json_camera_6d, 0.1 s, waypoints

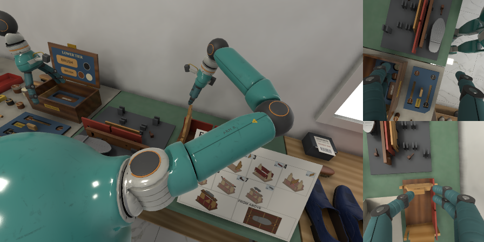R 47 -99 792, -32 59 74, 31 -67 67, 36, tips 0 -27 146, 12 26 146, -12 26 147. L -517 -123 720, 15 75 64, -10 66 -75, 126, tips 0 75 145, 12 -74 147, -12 -74 147. Base. Camera 711, 11 -74 -66
{"right": {"position": [0.047, -0.099, 0.792], "rotation": [-0.895, -0.445, -0.028, 0.314, -0.672, 0.671], "gripper": 0.036, "thumb": [0.000, -0.027, 0.146], "index": [0.012, 0.026, 0.146], "middle": [-0.012, 0.026, 0.147]}, "left": {"position": [-0.517, -0.123, 0.720], "rotation": [0.984, -0.043, -0.174, -0.104, 0.656, -0.748], "gripper": 0.126, "thumb": [0.000, 0.075, 0.145], "index": [0.012, -0.074, 0.147], "middle": [-0.012, -0.074, 0.147]}, "base": [0.000, 0.000, 0.000]}

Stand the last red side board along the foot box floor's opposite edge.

{"right": {"position": [-0.095, -0.105, 0.784], "rotation": [-0.898, -0.440, -0.024, 0.314, -0.677, 0.666], "gripper": 0.036, "thumb": [0.000, -0.027, 0.146], "index": [0.012, 0.026, 0.146], "middle": [-0.012, 0.026, 0.147]}, "left": {"position": [-0.517, -0.125, 0.720], "rotation": [0.984, -0.043, -0.175, -0.104, 0.657, -0.747], "gripper": 0.126, "thumb": [0.000, 0.075, 0.145], "index": [0.012, -0.074, 0.147], "middle": [-0.012, -0.074, 0.147]}, "base": [0.000, 0.000, 0.000]}
